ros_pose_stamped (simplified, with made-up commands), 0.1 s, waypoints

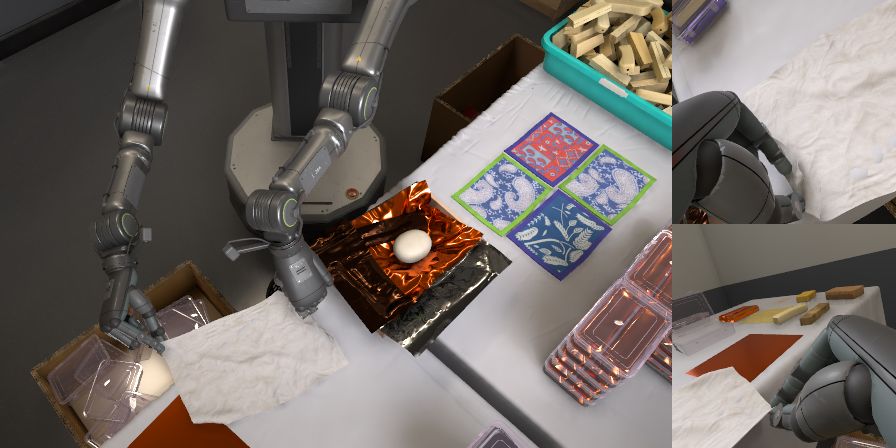R 921 -256 771, 49 64 -59, 87 -43 25, 0, tips 15 47 149, 20 60 149, 7 54 74, -12 51 67, -26 50 60. L 828 4 777, -20 -9 -98, -80 -57 22, 10, tips 18 -36 148, 18 -76 149, 7 -52 88, -12 -48 78, -25 -46 71. Camera 1337 61 1842, -55 2 -84, 1 100 2
right_pose: {position: {x: 0.9208, y: -0.2558, z: 0.7713}, orientation: {x: -0.727, y: -0.515, z: -0.433, w: 0.134}}
right_gripper: {position: 0.0000}
right_thumb: {thumb_x: 0.0147, thumb_y: 0.0474, thumb_z: 0.1488}
right_index: {index_x: 0.0199, index_y: 0.0602, index_z: 0.1492}
right_middle: {middle_x: 0.0074, middle_y: 0.0540, middle_z: 0.0742}
right_ring: {ring_x: -0.0119, ring_y: 0.0514, ring_z: 0.0665}
right_little: {little_x: -0.0261, little_y: 0.0495, little_z: 0.0603}
left_pose: {position: {x: 0.8281, y: 0.0039, z: 0.7774}, orientation: {x: 0.882, y: -0.458, z: -0.067, w: 0.088}}
left_gripper: {position: 0.0103}
left_thumb: {thumb_x: 0.0180, thumb_y: -0.0355, thumb_z: 0.1479}
left_index: {index_x: 0.0184, index_y: -0.0756, index_z: 0.1492}
left_middle: {middle_x: 0.0074, middle_y: -0.0517, middle_z: 0.0882}
left_ring: {ring_x: -0.0117, ring_y: -0.0481, ring_z: 0.0785}
left_little: {little_x: -0.0252, little_y: -0.0463, little_z: 0.0709}

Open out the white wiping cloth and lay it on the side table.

right_pose: {position: {x: 0.9202, y: -0.2551, z: 0.7712}, orientation: {x: -0.727, y: -0.514, z: -0.435, w: 0.135}}
right_gripper: {position: 0.0007}
right_thumb: {thumb_x: 0.0196, thumb_y: 0.0657, thumb_z: 0.1428}
right_index: {index_x: 0.0225, index_y: 0.0451, index_z: 0.1435}
right_middle: {middle_x: 0.0074, middle_y: 0.0541, middle_z: 0.0741}
right_ring: {ring_x: -0.0124, ring_y: 0.0510, ring_z: 0.0670}
right_little: {little_x: -0.0253, little_y: 0.0486, little_z: 0.0611}
left_pose: {position: {x: 0.8281, y: 0.0038, z: 0.8174}, orientation: {x: 0.883, y: -0.456, z: -0.065, w: 0.085}}
left_gripper: {position: 0.0113}
left_thumb: {thumb_x: 0.0179, thumb_y: -0.0354, thumb_z: 0.1479}
left_index: {index_x: 0.0180, index_y: -0.0754, index_z: 0.1495}
left_middle: {middle_x: 0.0069, middle_y: -0.0518, middle_z: 0.0874}
left_ring: {ring_x: -0.0118, ring_y: -0.0482, ring_z: 0.0781}
left_little: {little_x: -0.0255, little_y: -0.0463, little_z: 0.0710}
